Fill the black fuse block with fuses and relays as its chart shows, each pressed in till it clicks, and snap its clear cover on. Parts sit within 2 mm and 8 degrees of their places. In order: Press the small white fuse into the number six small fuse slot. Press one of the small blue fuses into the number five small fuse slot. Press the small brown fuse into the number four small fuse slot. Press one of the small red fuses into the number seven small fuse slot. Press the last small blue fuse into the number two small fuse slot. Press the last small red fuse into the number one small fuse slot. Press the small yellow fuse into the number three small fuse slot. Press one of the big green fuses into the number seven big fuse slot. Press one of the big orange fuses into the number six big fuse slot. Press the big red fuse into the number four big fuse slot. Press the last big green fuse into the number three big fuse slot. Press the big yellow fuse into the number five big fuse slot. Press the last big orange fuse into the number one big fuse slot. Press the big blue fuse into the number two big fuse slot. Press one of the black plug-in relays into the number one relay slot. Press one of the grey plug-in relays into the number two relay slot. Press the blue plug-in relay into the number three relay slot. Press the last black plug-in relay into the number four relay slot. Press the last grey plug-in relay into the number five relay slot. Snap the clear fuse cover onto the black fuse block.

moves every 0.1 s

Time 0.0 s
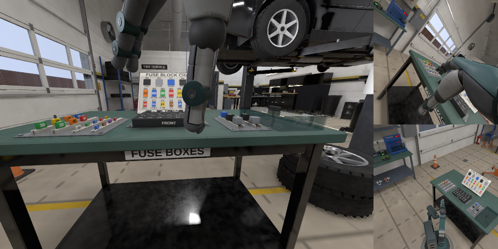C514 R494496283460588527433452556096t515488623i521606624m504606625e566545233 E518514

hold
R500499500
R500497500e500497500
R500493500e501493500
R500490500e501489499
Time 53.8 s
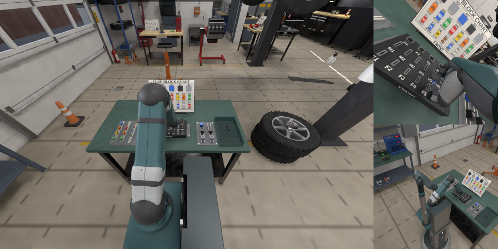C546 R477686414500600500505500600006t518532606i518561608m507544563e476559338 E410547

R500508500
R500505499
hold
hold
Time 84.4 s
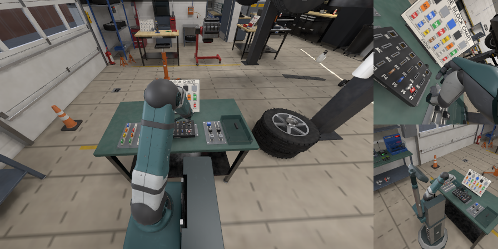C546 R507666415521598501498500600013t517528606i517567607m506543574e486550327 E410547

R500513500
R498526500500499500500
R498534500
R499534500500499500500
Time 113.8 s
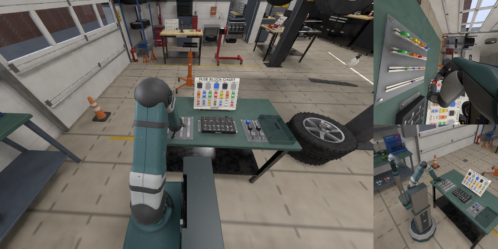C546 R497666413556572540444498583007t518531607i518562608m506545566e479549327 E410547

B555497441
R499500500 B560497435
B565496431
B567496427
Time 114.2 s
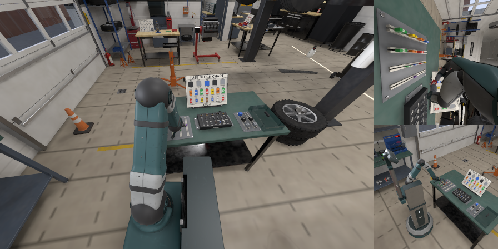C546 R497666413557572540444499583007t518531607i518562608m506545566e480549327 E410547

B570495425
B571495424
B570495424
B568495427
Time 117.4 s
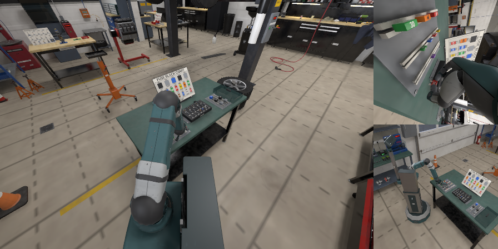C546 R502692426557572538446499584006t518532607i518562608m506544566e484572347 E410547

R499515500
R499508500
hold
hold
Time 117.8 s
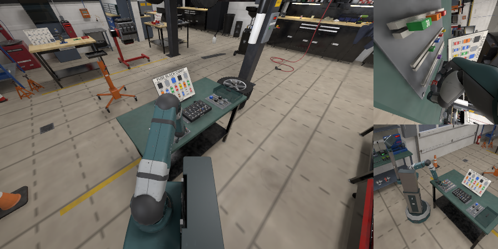C546 R502697426557572538446499584006t518532607i518562608m506544567e484575349 E410547

hold
R500504499
R500508499
R500506500
hold
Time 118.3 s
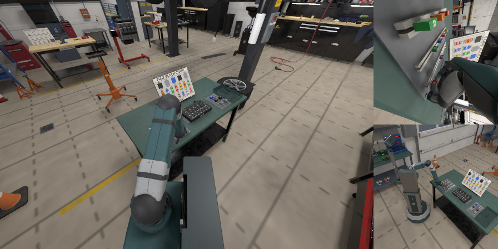C546 R502699426557572538446499584006t518532607i518562608m506544567e485577350 E410547

R499500499
R497500497500499499500
hold
R498499499
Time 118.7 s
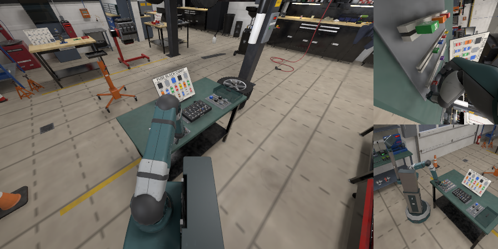C546 R501699425558572539445499583006t518532607i518561608m506544567e484577350 E410547

hold
hold
R500497499
R500493499
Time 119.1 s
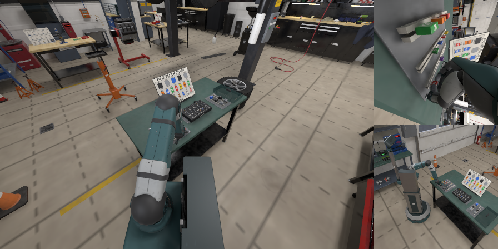C546 R501698425558572539445499583006t517532607i518561608m506544567e484576349 E410547

R497494497500500500500
R495498495
R496500497
R498501499500500500500
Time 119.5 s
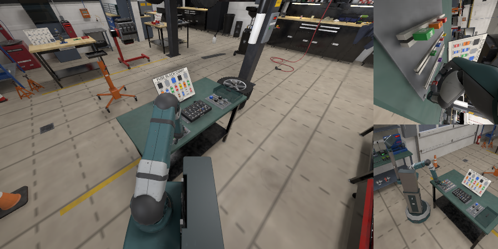C546 R500697424557572539444499583006t517532607i518561608m506544567e483575349 E410547

hold
hold
hold
R500501500
R500503500t501502499
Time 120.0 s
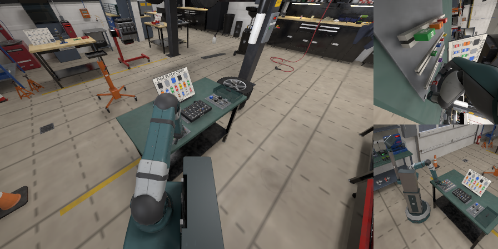C546 R499697424557572539444499583006t518532607i518561608m506544567e483575349 E410547

R500504500
R500504500
hold
R500501500
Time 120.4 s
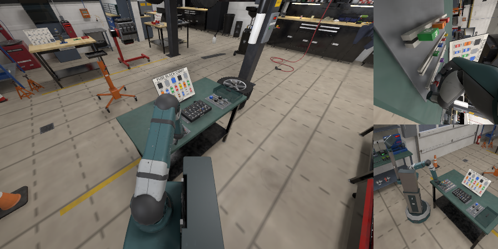C546 R499699424557572539444499583006t518531607i518561608m506544567e483576349 E410547

hold
hold
R500496500
R500493500
hold
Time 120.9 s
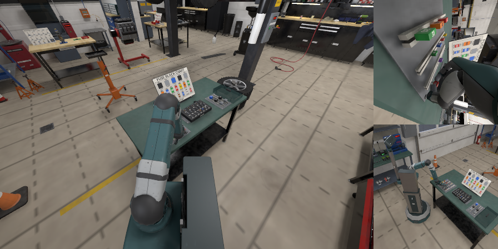C546 R499697424557572539444499583006t518531607i518561608m506544567e483575349 E410547

R500498499
hold
hold
R499501500497497496500
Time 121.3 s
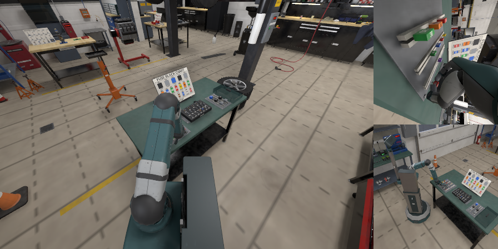C546 R499697424557572539444500583006t518531607i518561608m506544567e483574349 E410547

R498501500494493493500
R497501500493492492500
R497501500494492492500
R499501500496495495500
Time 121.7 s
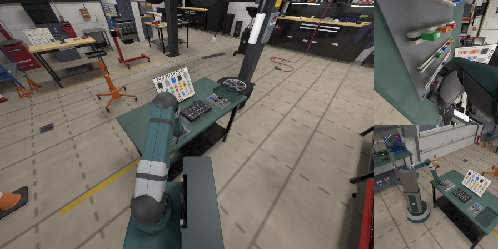C546 R499697424561569539436514575006t518531607i518561608m506544567e482574348 E410547

hold
R500500500
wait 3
R499501499
R499503499
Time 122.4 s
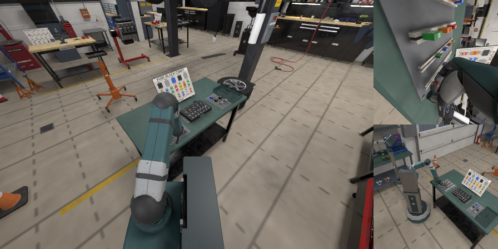C546 R498698423561569539435515575006t518531607i518561608m506544567e482574348 E410547

hold
R500502500
R500502500
R500503500
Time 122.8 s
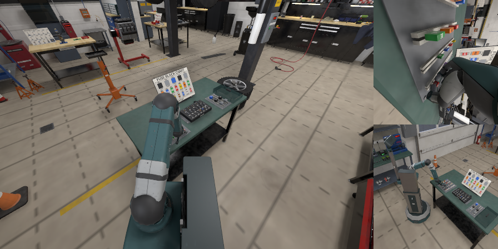C546 R498699423561569539435515575006t518531607i518561608m506544567e482575349 E410547

hold
hold
hold
R500501500
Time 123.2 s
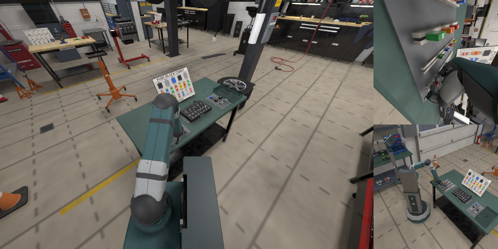C546 R498699424561569539435515575006t518531607i518561608m506544567e482575349 E410547

hold
R500502500
hold
R500501500
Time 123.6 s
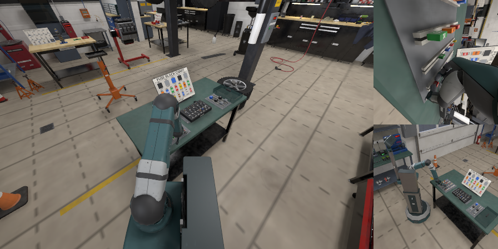C546 R498700424561569539435515575006t518531607i518561608m506544567e482575349 E410547

hold
Ri501497498
hold
Rm500500499
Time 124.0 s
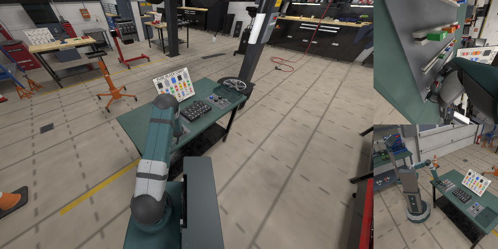C546 R498700424561569539436515575006t519531607i518561607m506544567e482575349 E410547

Rt500501500i500499500m500500499
Rt500499500i500501501m500500501
Rt500497500i500504501m500500501
Rt499495501i499505500
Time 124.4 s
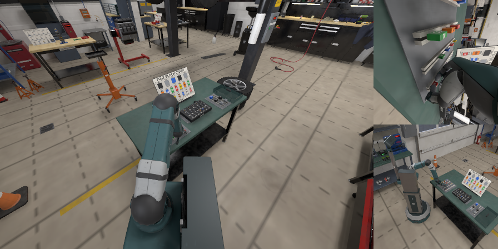C546 R498700424561569539436515575009t518529607i518562607m506544567e482575349 E410547

Rt500497500
hold
Ri499503501
R501501500
hold
R500499500
R498491498i500503501
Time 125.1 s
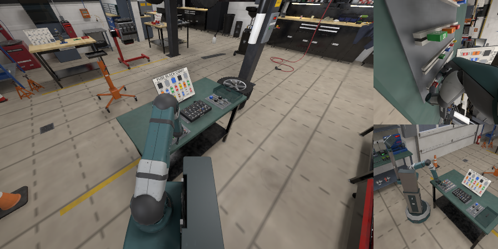C546 R498700424561569539435515575013t518527607i517566608m506544567e482575349 E410547

R495482496500499500500i500502501
R492477494500498500500t499500500i500499500m500499503
R490477493500498500500m500499505
R491481494500498500500m500500506
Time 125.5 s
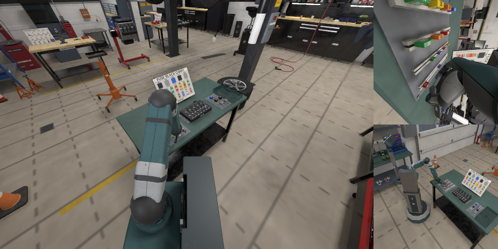C546 R495691421560569540434515574013t518527607i517567608m506543570e480568345 E410547

R494487496
R497494498
Rm500500501
hold
hold
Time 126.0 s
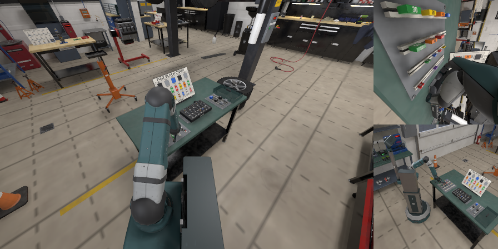C546 R493688420560569541433515573013t517527607i517567608m506544574e479565342 E410547

R500489500499505505500
R500476500498510511500
R496466496498511513500
R490464489498511513500
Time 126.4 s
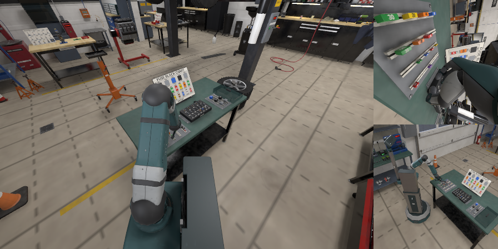C546 R492679419555577533440508580013t517527607i517567608m506543574e479558337 E410547

R480473478498509513500
R473485469497508513500
R471492465497508513500
R473493465497508513500
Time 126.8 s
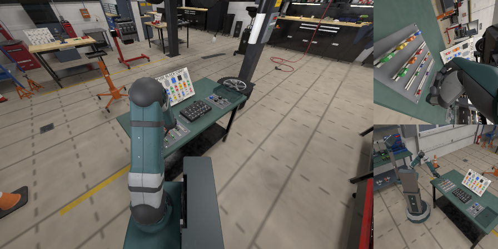C546 R482672407542587524450500586013t517527607i517567608m506544574e475548326 E410547

R478494469496509513500
R483495475496510512500
R488497483496511512500
R492498489496512512500
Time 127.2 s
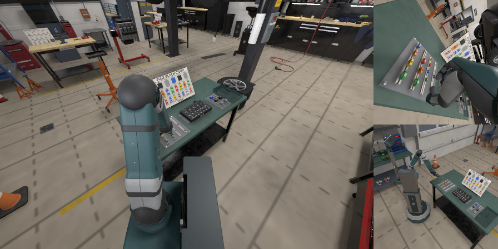C546 R474670396528595515463497593013t517527607i517567608m506544574e473543319 E410547

R496499494496513512500
R500499499497514512500
R502499501497515511500
R502500501497515511500
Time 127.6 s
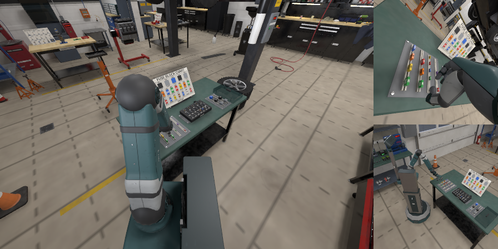C546 R473669394513599505484497599013t517527607i517567608m506544574e473543318 E410547

R502500501497515511500
R502499501497514510500
R501499501498509506500
R501500500
